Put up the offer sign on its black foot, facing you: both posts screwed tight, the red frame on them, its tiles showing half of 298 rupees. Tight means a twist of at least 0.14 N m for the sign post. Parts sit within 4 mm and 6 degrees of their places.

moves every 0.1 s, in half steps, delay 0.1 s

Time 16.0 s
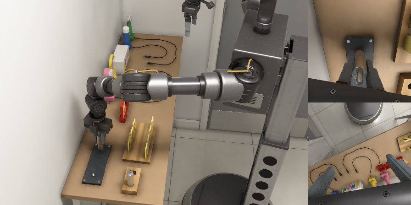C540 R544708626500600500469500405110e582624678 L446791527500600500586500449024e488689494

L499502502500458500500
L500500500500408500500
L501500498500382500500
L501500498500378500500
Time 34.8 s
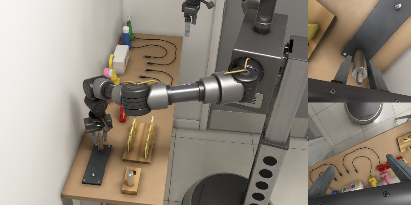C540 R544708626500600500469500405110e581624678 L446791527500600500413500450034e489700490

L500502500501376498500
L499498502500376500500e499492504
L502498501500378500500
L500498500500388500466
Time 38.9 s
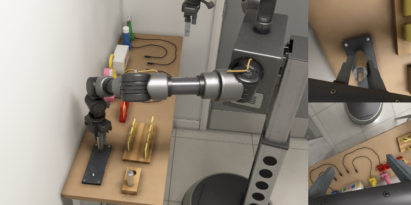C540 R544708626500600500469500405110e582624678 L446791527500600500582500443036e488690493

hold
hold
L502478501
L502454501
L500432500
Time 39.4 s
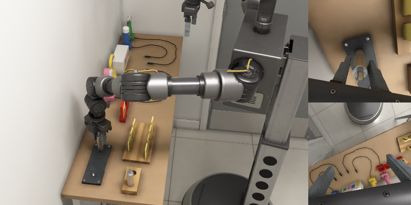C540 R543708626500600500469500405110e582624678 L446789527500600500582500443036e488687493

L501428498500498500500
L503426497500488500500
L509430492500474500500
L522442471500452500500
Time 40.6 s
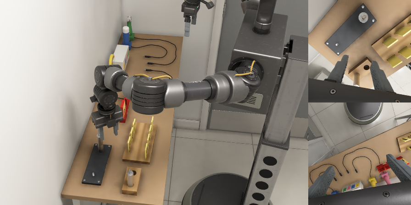C540 R543708627500600500469500405110e582624678 L462764505500600500578500563048e503677460

L555496425500390500500e553504424
L550498432501390498500e549502438
L546500439499390497503e547502443
L542504446498394499500
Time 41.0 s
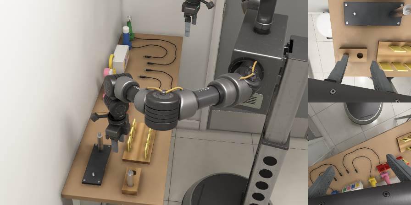C540 R544708626500600500469500405110e582624678 L473763491500600500514500599048e513677446

L539510447500400500500
L536522451500412500500
L533536456500426500500
L522548471498456499500
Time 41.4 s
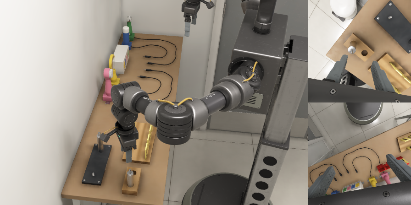C540 R544708626500600500469500405110e582624678 L480766481500600500451500587051e521683437

L509546490500482500500
L500532500
L499512502
hold
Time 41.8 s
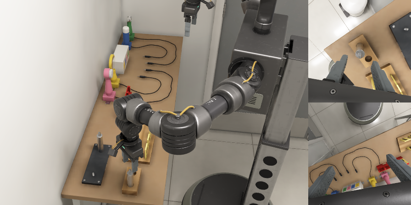C540 R543708626500600500469500405110e582624678 L482774478500600500439500579051e521687436

hold
hold
L500518500
L499536502
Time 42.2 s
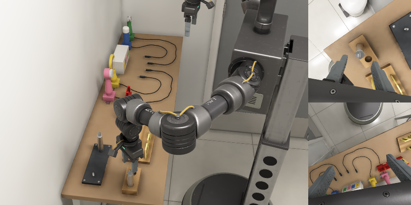C540 R544708626500600500469500405110e582624678 L482774478499600500439500580051e521687436

L500554500499500497500e487510508
L498558499
L500558500
L500554500e493532502
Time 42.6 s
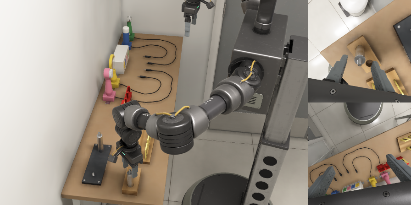C540 R544708626500600500469500405110e582624677 L482784478501600499439501580051e518690439

L502544501
L501536498
L500518500
L500508500
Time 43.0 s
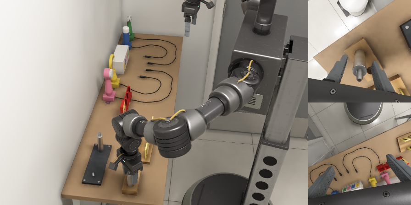C540 R544708626500600500469500405110e582624677 L482793478501600499439501580051e517694439

hold
L502500501500500500460
L502498501500500500460
L500498500500500500460
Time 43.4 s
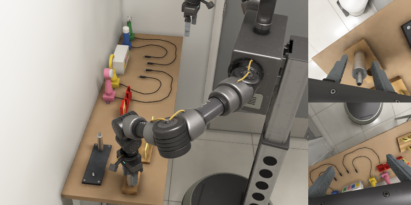C540 R544708626500600500469500405110e582624677 L482793478501600500439501580044e517694439

L500500500500500500460
L500500500500500500470
hold
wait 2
L500478500
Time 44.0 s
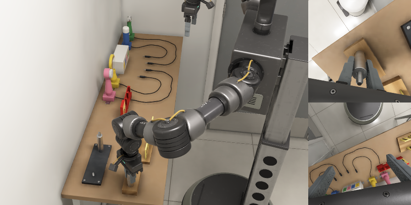C540 R544708626500600500469500405110e582624677 L482793478500600500439501580024e517694439

L499454502500496500500
L490434505502470501500
L481432509500440500500
L465440512500414500500
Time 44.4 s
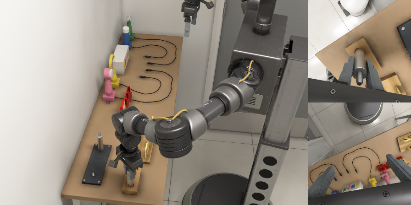C540 R544708626500600500469500405110e582624677 L481784478500600500430500571024e519691438

L455452517498402499500
L448464519500394500500
L448472519500390500500e468476534
L448474519500390500500e467472538
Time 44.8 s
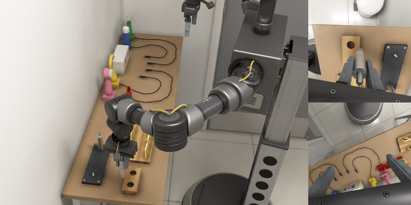C540 R543708626500600500469500405110e582624677 L472775482500600500401500512024e513688444

L443472520500390500500e466474542
L441476521500392500500e464478548
L438478523499392502500e463480551
L438480523499390502500e466486550
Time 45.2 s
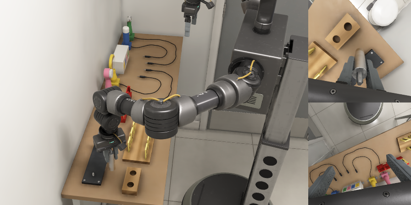C540 R544708626500600500469500405110e582624677 L461771486501600501419501441024e506683453

L443484520500390500500e468490549
L453488517500390500500e471496546
L457494516500390500500e474500542
L455506515499394502500e475514540
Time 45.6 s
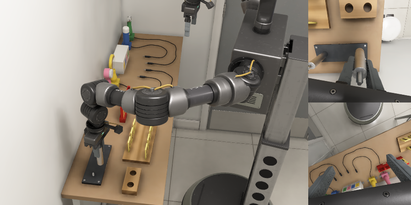C540 R543708626500600500469500405110e582624678 L450768489500600500482500402024e500682462

L453520515499400502500e471526546
L469534511500430500500e480528531
L486542506500464500500
L498532499499488502500
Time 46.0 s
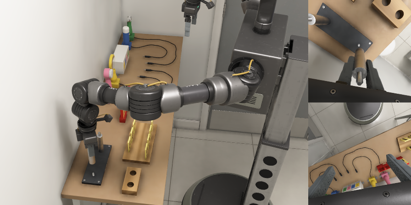C540 R543708627500600500469500405110e582624678 L442773492500600500538500408024e496687469

L503516499
L503504499
L502502501500500500500
hold
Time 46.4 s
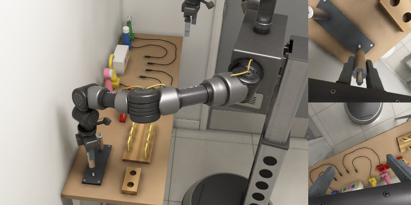C540 R544708626500600500469500405110e582624678 L443776492499600500541500409024e496688469

hold
hold
hold
hold
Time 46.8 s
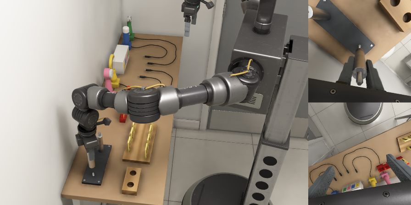C540 R543708626500600500469500405110e582624678 L442777492499600500541500409024e496688469

hold
L500516500
L500536500501500498500
L500548500
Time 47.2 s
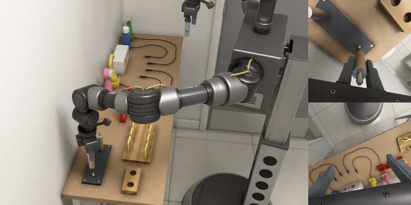C540 R544708626500600500469500405110e582624678 L443780492500600500541500409024e496690469

L497544501
L499536502
L500526500
L502520501
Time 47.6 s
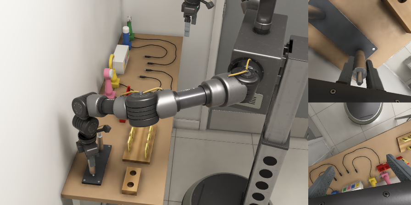C540 R543708626500600500469500405110e582624678 L442788492500600500541500409024e495695471

L500514500
L500516500
L500514500
L500508500
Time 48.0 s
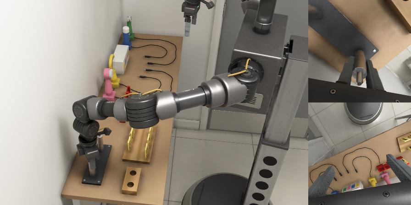C540 R544708626500600500469500405110e582624678 L442790492500600500541500409025e495697471

hold
hold
L498504499500546500500
L500504500500592500500e498484506
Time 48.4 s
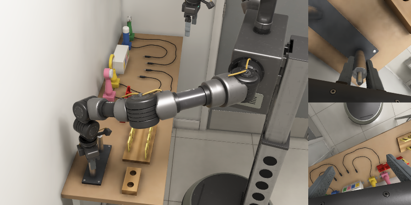C540 R544708626500600500469500405110e582624678 L442790492500600500533500406024e494697471

L500504500500620500500
L498504499500624500500e498490506
L498504499500624500500e498500499
L500504500500624500500
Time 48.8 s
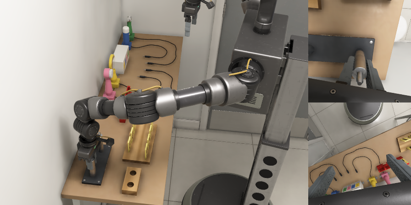C540 R544708627500600500469500405110e582624678 L442791492500600500453500412024e494694472

L500504500500624500500e500498500
L500504500500624500500e502506501
L500504500500622500500
L500504500500622500500e501504498
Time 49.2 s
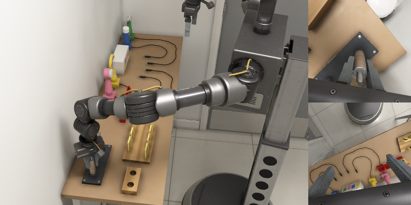C540 R544708626500600500469500405110e582624677 L442791492500600500403500475024e494694472

L500504500500624500500e501504498
L500504500500626500500
L500504500500624500500e501502503
L500504500500624500500e502508501
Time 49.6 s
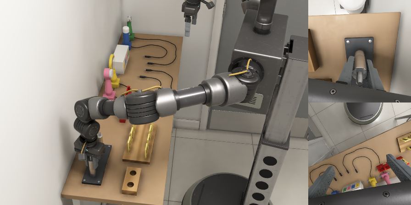C540 R544708626500600500469500405110e582624677 L442791492500600500417500555024e494694472

L500504500500624500500
L500504500500624500500e500500500
L500504500500622500500
L500504500500622500500e501502498
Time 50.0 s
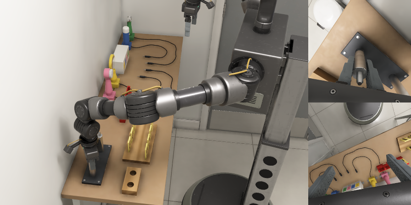C540 R544708626500600500469500405110e581623678 L442791492499600500485500599024e494694472

L500504500500624500500e502508501
L500504500500624500500
L500504500500622500500e500504500
L500504500500622500500
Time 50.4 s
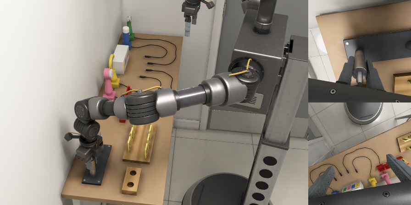C540 R544708626500600500469500405110e582624678 L442791492500600500564500577024e494694472

L500502500500622500500e500500500
L500502500500622500500e500502500
L500502500500624500500
L500504500500616500510
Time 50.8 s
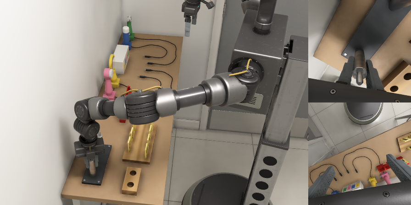C540 R544708626500600500469500405110e582624677 L442791492500600501600500505024e494694472

L500504500500576500500
L500502500500522500500
L498500499500458500500
L500498500500408500500
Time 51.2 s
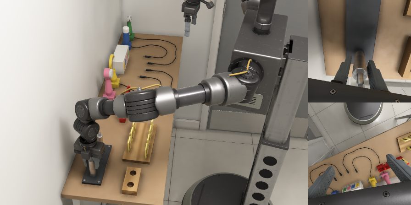C540 R543708626500600500469500405110e582624677 L442791492500600500598500482034e494693473

L501500498500382500500
L501500498500378500500
L500500500500378500500
L500500500500378500500
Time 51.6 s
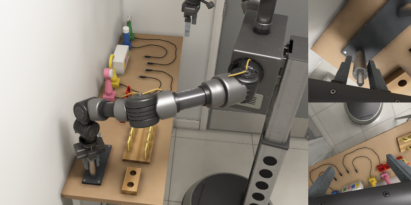C540 R544708626500600500469500405110e582624677 L442791492500600501580500560034e495697471

L500500500498378499500
L500500500498378499500
L499498502500378500500e500510500
L502500501500378500500e500498500
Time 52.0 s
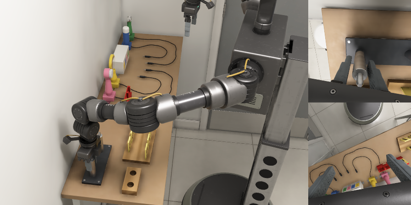C540 R544708626500600500469500405110e582624677 L442791492500600500510500600034e495701470

L500500500500378500500
L500500500500378500500e497500501
L500500500500376500500e500500500
L502498501498376499500e501496503
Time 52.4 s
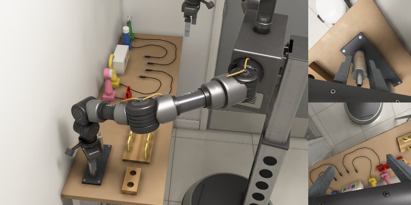C540 R544708626500600500469500405110e582624678 L442791492500600500433500574034e495701470

L501498503500378500500e500498500
L500500500500378500500e497500501
L500500500500376500500e502500501
L500500500500378500500e500500500
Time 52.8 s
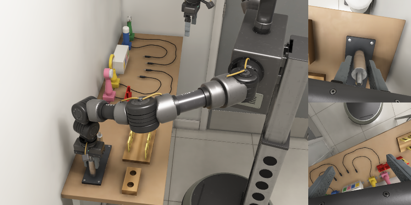C540 R544708626500600500469500405110e582624678 L442791492500600500400500499034e495701471

L500498500500378500500e500494500
L500500500500378500500
L502500501500378500500e498500499
L502500501500378500500
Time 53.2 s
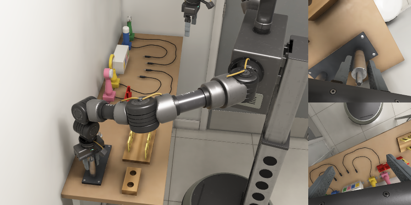C540 R544708626500600500469500405110e582624678 L442791492500600500433500425034e495701470

L500500500500378500500e500496500
L500502500500378500500
L500498500500378500500
L500498500500384500466
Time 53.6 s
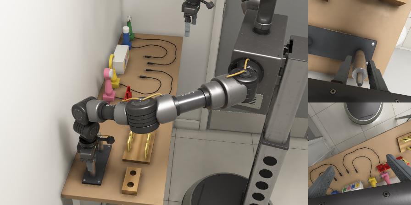C540 R544708626500600500469500405110e582624677 L442791492500600500510500401034e495702470

L501500498500426500500e498508499
L500500500500478500500
L501500503500544500500e497482503
L502500501500592500500e494472505
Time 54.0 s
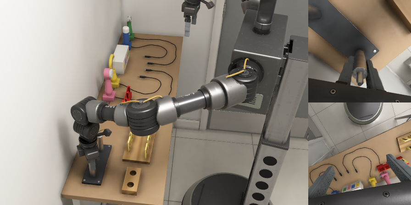C540 R544708626500600500469500405110e582624678 L442791492500600500532500405024e495702470

L502500501500618500500
L502500501500624500500
L502500501501622498500
L500500500501622498500
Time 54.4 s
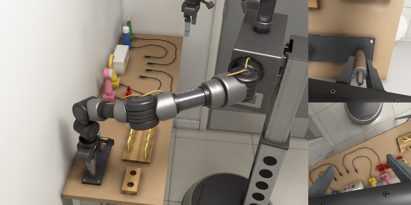C540 R544708626500600500469500405110e581624678 L442791492500600500453500412024e494697471

L501500498500622500500
L501500498500622500500
L501500498500622500500e499490502
L501500498500622500500
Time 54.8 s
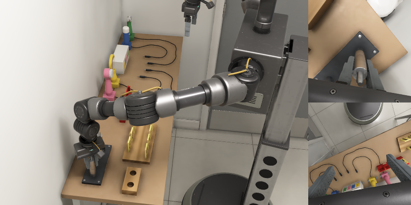C540 R544708627500600500469500405110e581624678 L442791492500600500403500476024e494695472

L501498498500622500500e502500501
Re504506499 L499498497500624500500
L499498497500622500500e500500500
L499498497500622500500e501506498
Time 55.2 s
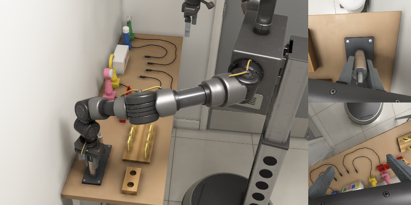C540 R544708627500600500469500405110e582624678 L443791492500600500417500556024e494694472

L499498497500622500500
L498498499500622500500e498498499
L498498499500622500500e498502499
L496498499500622500500
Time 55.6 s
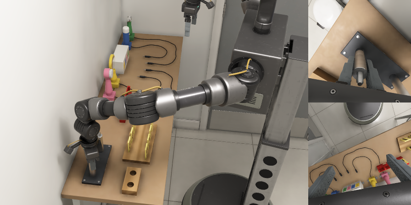C540 R544708626500600500469500405110e582624678 L443791492500600500485500599024e494695472

L496498499500624500500e497498501
L498498499500622500500e499498502
L498498499500622500500e499500497
L497498501500622500500e498502499
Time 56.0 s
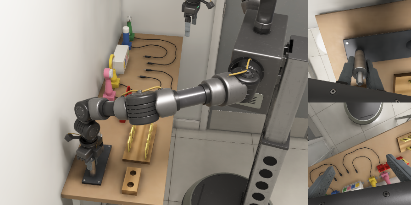C540 R544708626500600500469500405110e582624678 L443791492500600500564500577024e494694472

L497498501500622500500
L497498501500614500500e497500501
L497498501500576500500
L499498502500534500500
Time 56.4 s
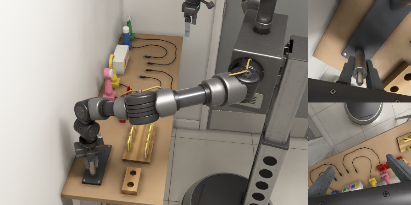C540 R544708626500600500469500405110e582624678 L442791492500600500599500515024e494695472

hold
hold
L499498502500452500510
L499498502500406500500
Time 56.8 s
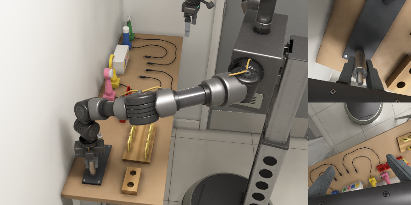C540 R544708626500600500469500405110e582624678 L442791492500600500598500521024e494695472

L499498502500380500500
L497498501500376500500
L500500500500376500500
L501500498500378500500
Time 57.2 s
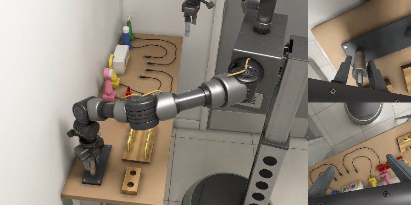C540 R544708627500600500469500405110e582624678 L442791492500600500551500586034e495699471

L503500499500378500500e499512496
L503500499500376500500e499504497
L499500502500376500500e499498502
L499498502500378500500
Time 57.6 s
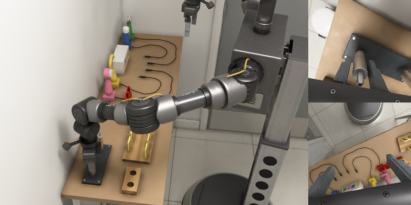C540 R544708626500600500469500405110e582624678 L442791492500600500470500595034e495701470

L499498502498378499500e500498506
L501500498498378499500e501496504
L501500498500378500500e497496501
L500500500500378500500e499500502
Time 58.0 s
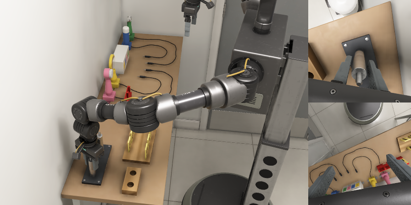C540 R544708626500600500469500405110e582624678 L442791492500600500409500542034e495700471

L500500500500378500500e499498502
L501500503500376500500
L502498501500376500500e501500498
L503500499500378500500e498496499
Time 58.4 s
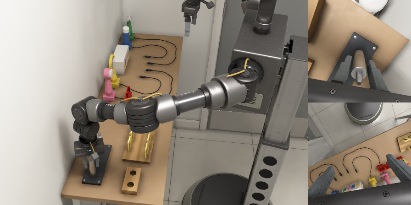C540 R544708626500600500469500405110e582624678 L442791492500600500408500461034e495701471

L500500500500378500500
L499500502500378500500e499500502
L500500500500378500500
L500498500500378500500e498496499
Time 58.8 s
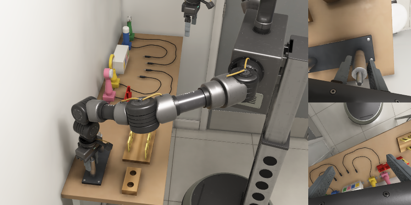C540 R544708626500600500469500405110e582624678 L442791492500600500467500406034e495701471

L500500500500376500500
L502500501500386500466
L502500501500426500500
L500500500500478500500
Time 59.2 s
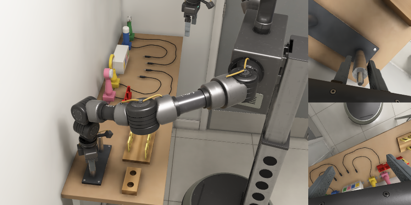C540 R544708626500600500469500405110e582624678 L442791492500600500538500408029e495703470

L500500500500542500500
L500500500500592500500e497484503
L500500500500618500500
L500500500500622500500
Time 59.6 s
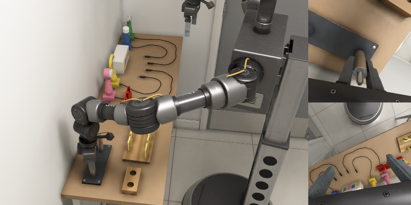C540 R544708626500600500469500405110e582624678 L442791492500600500491500400024e495700471

L500500500500622500500e496478505
L500500500500622500500
L500500500500622500500
L500500500500620500500
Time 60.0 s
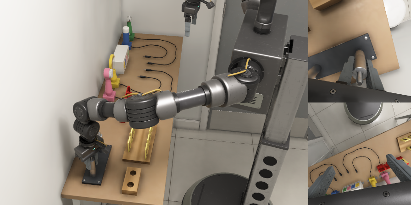C540 R544708626500600500469500405110e582624678 L442791492500600500420500440024e494696472

L500500500500622500500
L500500500500622500500e499494502
L500500500500624500500
L498500499500622500500e498498499
